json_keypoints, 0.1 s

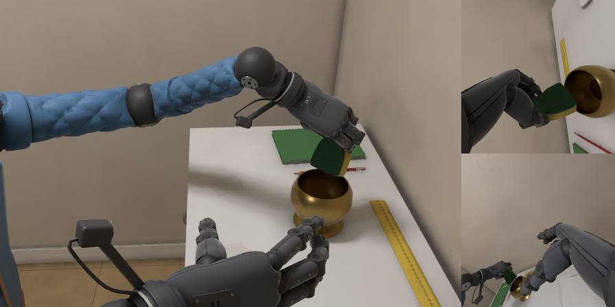R 560 -127 318, 31 92 -23, 95 -29 12, 96, tips 17 -13 122, 29 106 124, 6 107 125, -18 107 121. L 754 261 193, 52 46 -72, -68 74 -2, 39, tips 17 -15 124, 26 -71 125, 6 -70 126, -13 -40 65. Camera 508 -513 671, 4 84 -55, 100 -5 0
{"right": {"points": [522.8, -237.4, 344.9, 504.8, -109.8, 310.8, 615.0, -143.3, 324.6], "thumb": [16.8, -12.7, 121.9], "index": [29.1, 105.9, 123.5], "middle": [5.6, 107.0, 124.6], "ring": [-18.0, 106.8, 121.1]}, "left": {"points": [691.1, 205.4, 279.3, 733.8, 282.3, 192.4, 773.7, 238.9, 193.7], "thumb": [16.6, -15.3, 124.1], "index": [25.7, -71.1, 124.8], "middle": [5.6, -70.4, 125.6], "ring": [-13.1, -40.4, 65.3]}}

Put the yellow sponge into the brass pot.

{"right": {"points": [522.8, -237.3, 344.8, 504.8, -109.7, 310.7, 615.0, -143.2, 324.7]}, "left": {"points": [690.7, 205.9, 278.9, 738.6, 276.8, 192.0, 768.1, 244.7, 193.0], "thumb": [16.5, -23.9, 124.0], "index": [25.6, -66.9, 124.7], "middle": [5.6, -66.8, 124.7], "ring": [-13.2, -40.4, 64.8]}}
